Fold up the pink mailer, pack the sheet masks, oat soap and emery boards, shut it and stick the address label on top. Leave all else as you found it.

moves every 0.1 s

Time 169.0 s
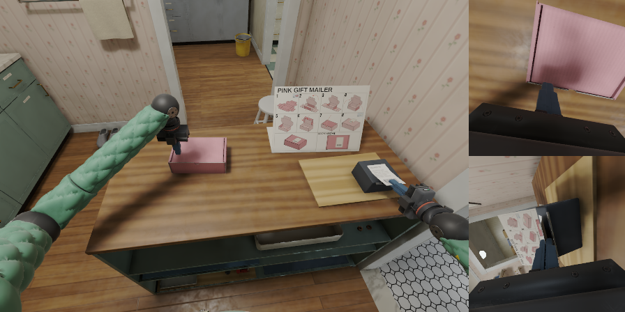C548 R645656364488531594504595470000e665626186 L444655395500600499600500500000e366638304 E500547

R480459503500496500500e516484512
R464469509500492500500e521483523
R451486514500489500500
R444496516500487500500
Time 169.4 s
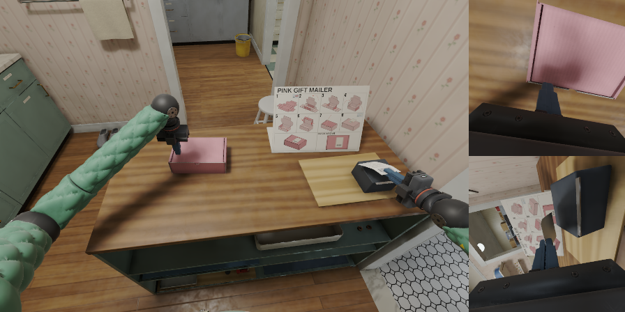C548 R633645367479531593507595470000e672621193 L444655396500600500600500500000e366638305 E500547

R443498516500487500500
R443499515500487500500
R444499514500486500500
R444498513500486500500
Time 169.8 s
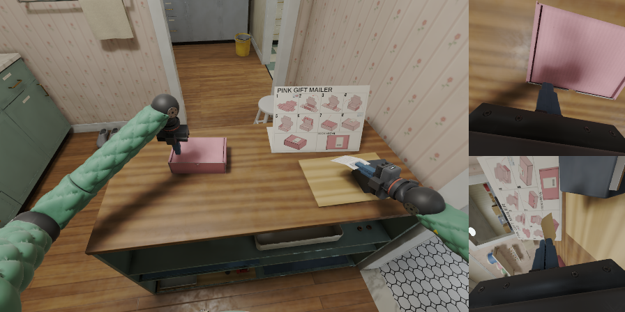C548 R609645374462531587512595472000e678619209 L444655395500600500600500500000e366638304 E500547

R443498514500486500500
R443499514500487500500e506500553
R444499514500487500500e497512549
R444499513500486500500e489522546
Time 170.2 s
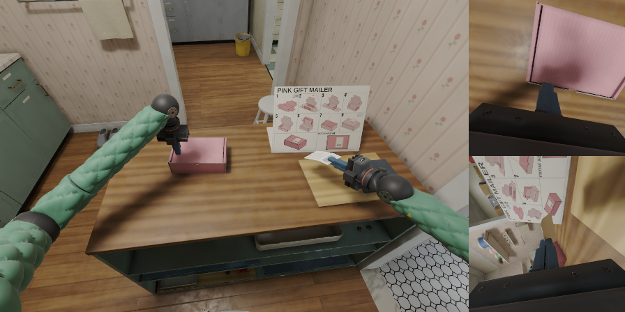C548 R586646380447531579517595474000e679620227 L444655395500600499600500500000e366638304 E500547

R443498513500486500500e490517550
R442498514500486500500e491512555
R444499514500487500500
R445499513500487500500
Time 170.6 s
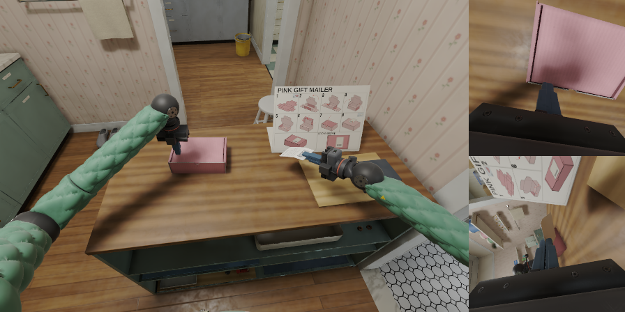C548 R564646386433531568522595478000e675627246 L444655395500600500600500500000e366637304 E500547

R444498513500486500500
R444498514500486500500
R443498514500486500500
R444499513500487500500
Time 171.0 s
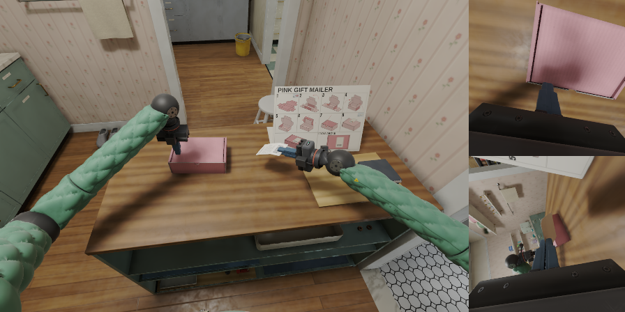C548 R541646391421531554525595483000e666633265 L445655395500600500600500500000e366637303 E500547

R444498513500487500500
R444498513500487500500
R445498513500487499500
R446499513500487499500
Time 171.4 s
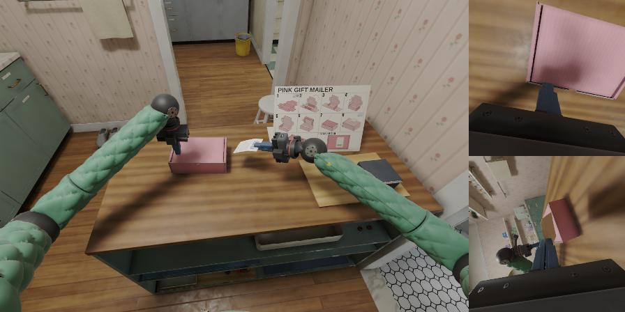C548 R519646397413531538528595488000e651641283 L445655394500600500600500500000e366637303 E500547

R447499513500487500500
R446499512500487500500
R445498513500487500500
R448498513500488500500
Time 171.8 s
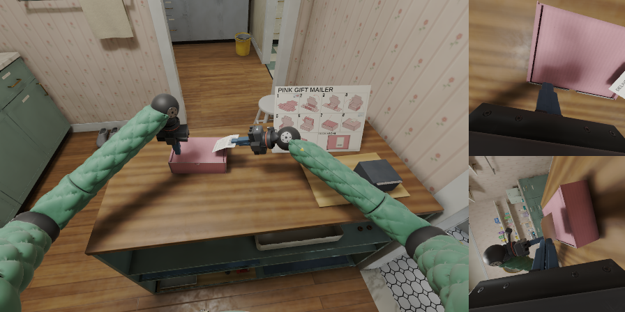C548 R496646403407531521530595493000e634646300 L445655394500600500600500500000e366637303 E500547

R448499512500488500500
R451499511500488500500
R458498510500490500500
R466498508501492500500
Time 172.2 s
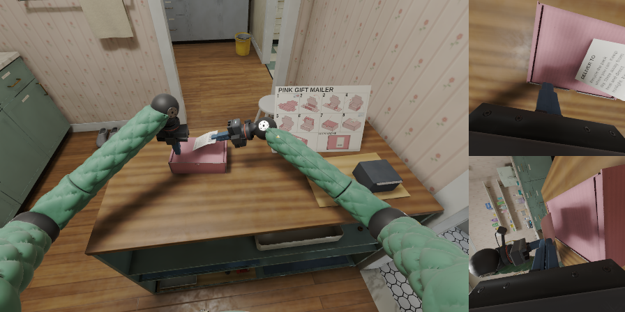C548 R476646407405530505530595498000e615647313 L445655394500600500600500500000e367637303 E500547

R477498505501494499500
R489498502
R497498500500499500500
hold
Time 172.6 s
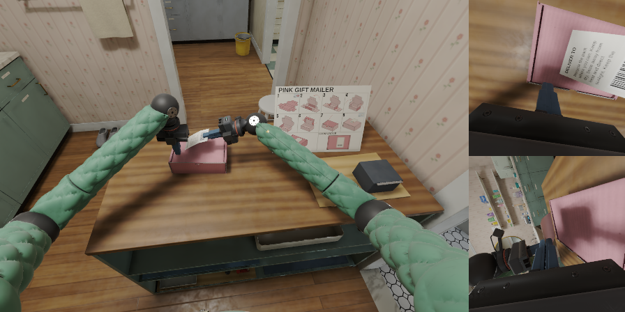C548 R470646409405531500531595500000e609646318 L445655394500600500600500500000e367637302 E500547

hold
hold
hold
R502499499
R503499499
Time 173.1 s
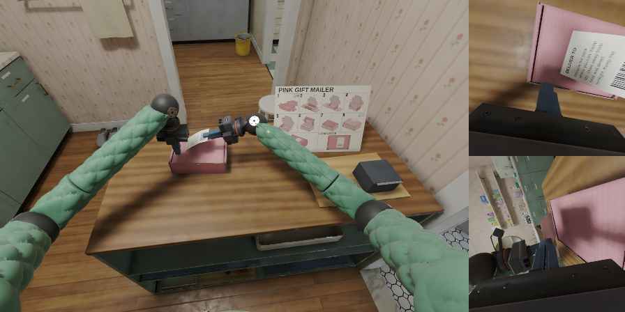C548 R470646409405531500531595500000e609646318 L445655394500600500600500500000e367637303 E500547

hold
hold
R501498498
hold
R501502499
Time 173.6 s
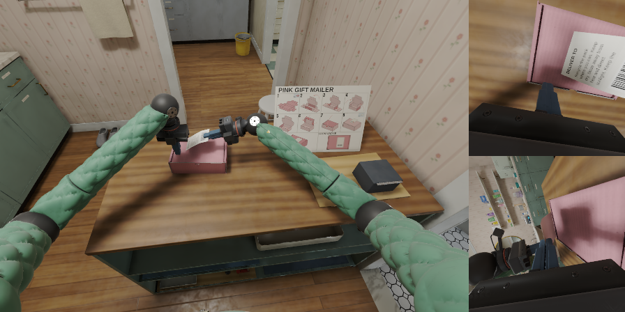C548 R470646409405531500531595500000e609646317 L445655394500600500600500500000e367637303 E500547

R501509499
R501514498
R502515498
R504514499 L505499504e503494509
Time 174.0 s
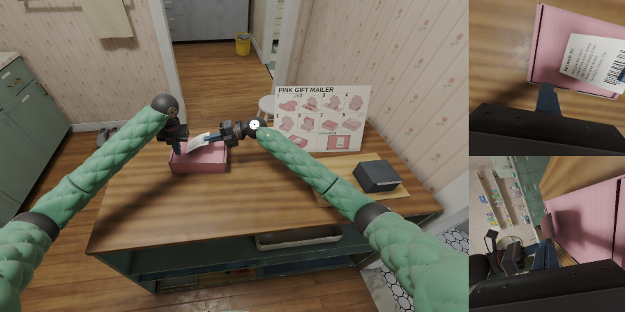C548 R471650409405531500531595500000e608648316 L445655394500600500600500500000e367637303 E500547

R507514499 L513501515e503483521
R508515499 L519502524501499500500e504473532
R508516500 L522502528e506470535
R507514499 L520506526e509476531
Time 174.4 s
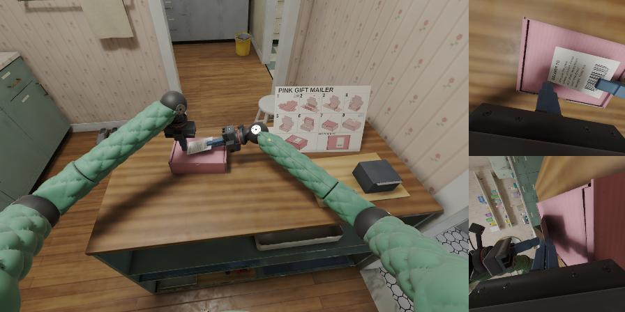C548 R473657409405531500531595500000e609650313 L450657401500600500600500500000e367628313 E500547

R505510499 L516514520e514491520
R503505498 L510520512
L505518505
R500499499500500500513 L502512500
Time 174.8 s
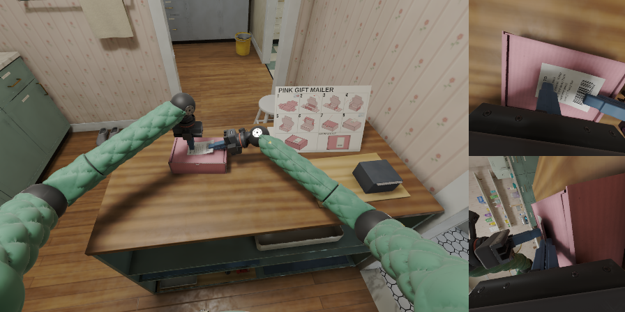C548 R474662408405531500531595500000e609651312 L456664409500600500600500501000e370627317 E500547

hold
hold
L501501499
hold
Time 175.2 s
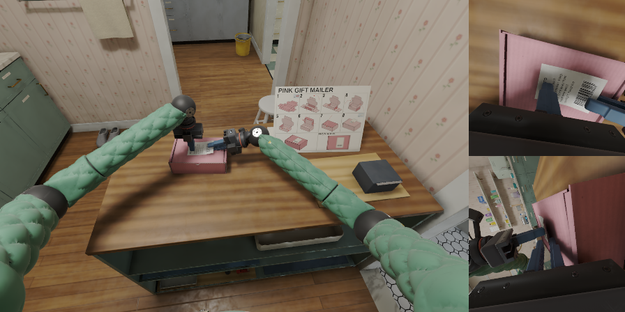C548 R474661409405530500530595500013e608651312 L456665409500600500600500501000e371627317 E500547

hold
R503500499
R507498499500500499500
R514496499
R525496500
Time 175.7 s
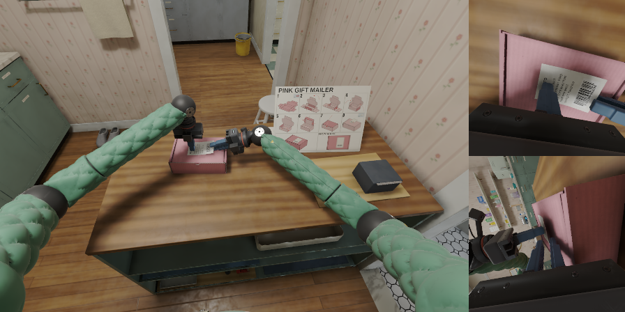C548 R478661409405531500531595500013e610651312 L456665409500600500600500501000e371627317 E500547

R535492499 L504497499
R545486497 L510487499
R548479491 L519482499500500500529
R547473485 L526486499
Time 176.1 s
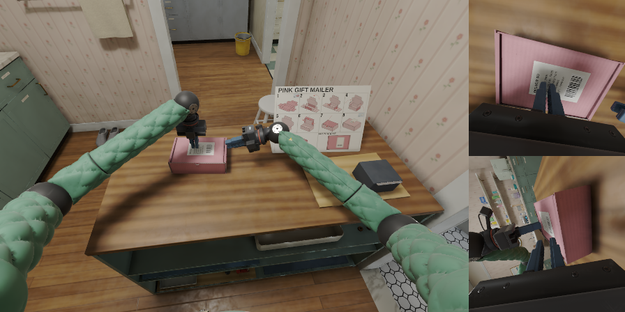C548 R495655407405531500531595500013e622648307 L461661409500600500600500501017e373627319 E500547

R539474481 L528498498
R527479484 L526506499
R515486489 L518511499
R505493494 L509513499
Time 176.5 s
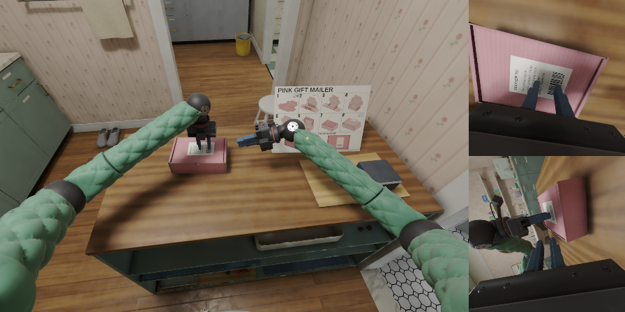C548 R505647402405531500531595500013e633644302 L469664409500600500600500501029e379629322 E500547

L501511499
hold
hold
hold
hold
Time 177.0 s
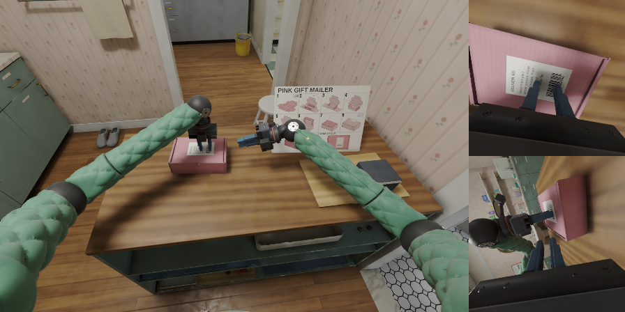C548 R505647402405531500531595500013e634644302 L470665409500600500600500501029e380630322 E500547

hold
R499499500
R498499500
hold
hold
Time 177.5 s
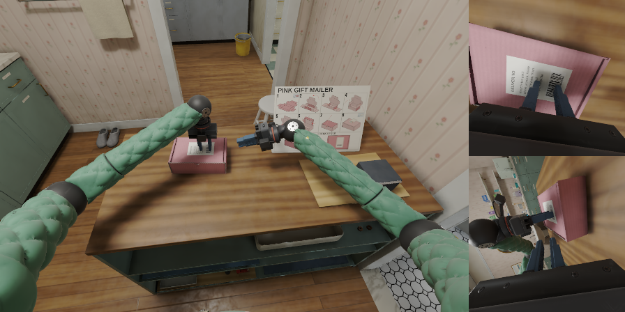C548 R505648402405531500531595500013e633644302 L470665409500600500600500501029e380630322 E500547

hold
R499498499500500500540 L497484498500500500540
R499498499500500500540 L493466497500500500540e493485508
R500498499500500500540 L482457494500500500540e477469509
R500498498500500500540 L470463489500500500524e469469502
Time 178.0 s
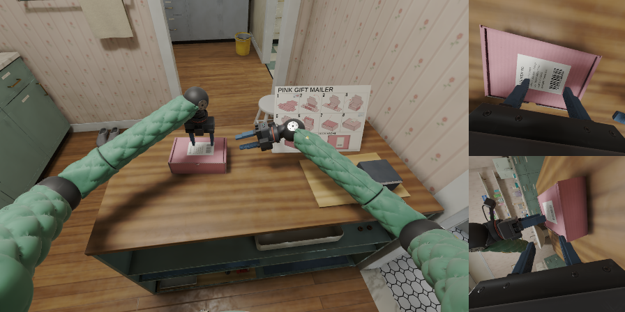C548 R505647401405531500531595500055e633644301 L467655408500600501600500501069e375624323 E500547

R499498498500500500525 L461472486e467479491
L457480485e464478486
L454484485e459471485
R500499499 L454484486e463475483
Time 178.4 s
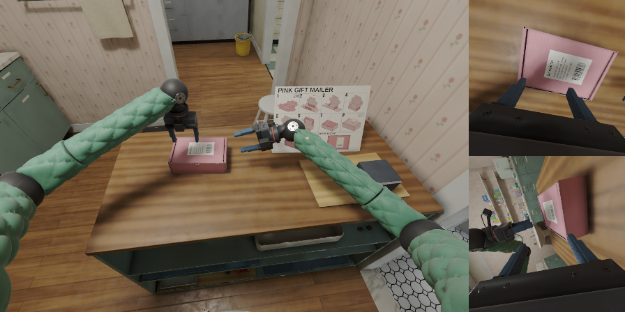C548 R505647402405531500531595500080e634644302 L450646402500600501600500501080e358613318 E500547

L455485485e468483479
L456484485
L460486485
L463487487
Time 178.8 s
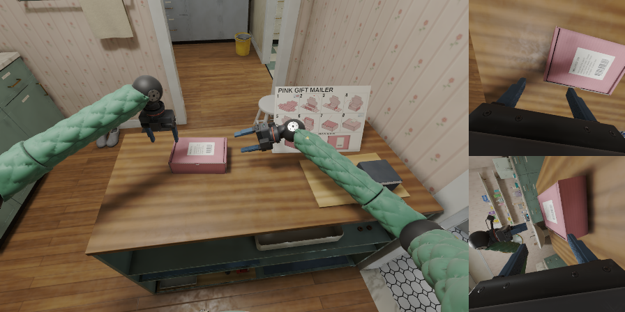C548 R505648402405531500531595500080e634644301 L432640397500600501600500501080e345606307 E500547

L472489490
L480492493
L491496496
hold
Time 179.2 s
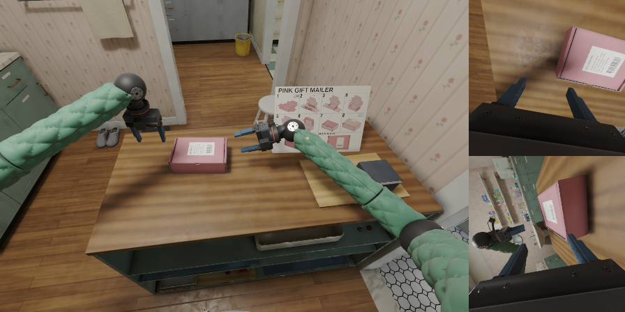C548 R505648402405531500531595500080e634644302 L423638394500600501600500501080e339603302 E500547

hold
hold
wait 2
L502497499
R502498498 L503497498
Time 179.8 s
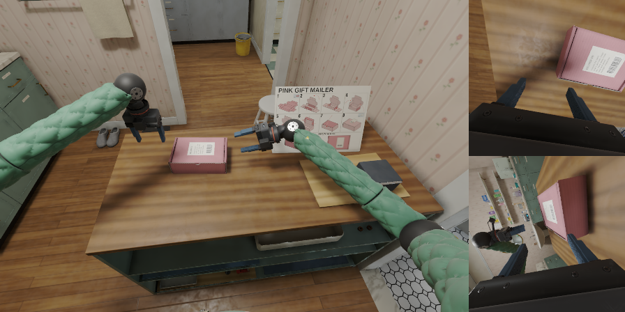C548 R505648402405531500531595500080e634644302 L423638394500600500600500501080e339603301 E500547

hold
hold
hold
hold
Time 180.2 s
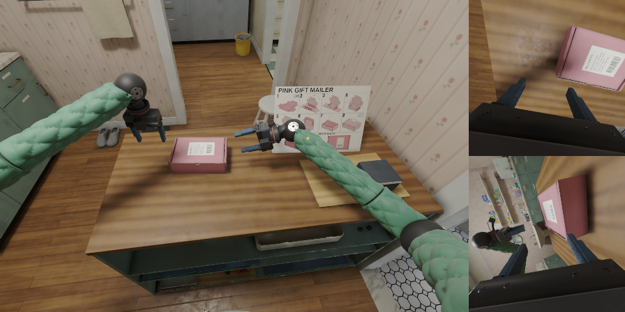C548 R505647401405531500531595500080e634644301 L424637394500600500600500501080e339603302 E500547

hold
hold
hold
hold
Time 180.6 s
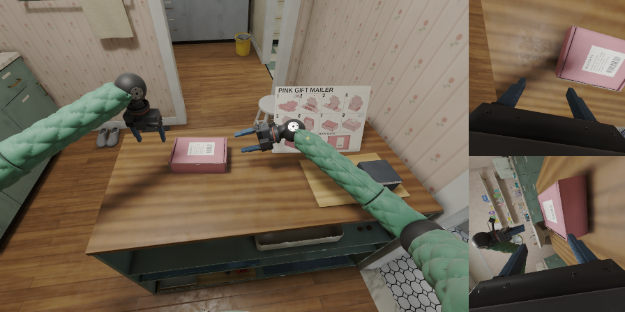C548 R505647401405531500531595500080e634644301 L424637394500600500600500501080e339603302 E500547

hold
hold
hold
hold
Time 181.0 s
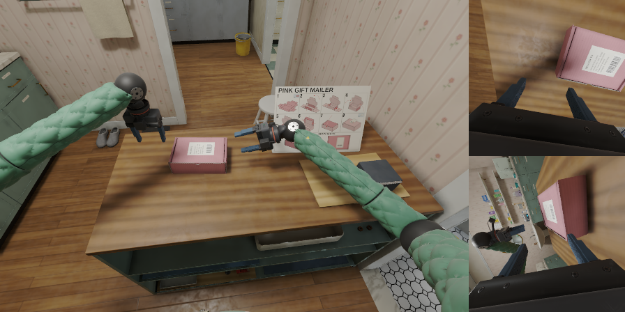C548 R505647401405531500531595500080e634644301 L424637394500600500600500501080e339603302 E500547

done
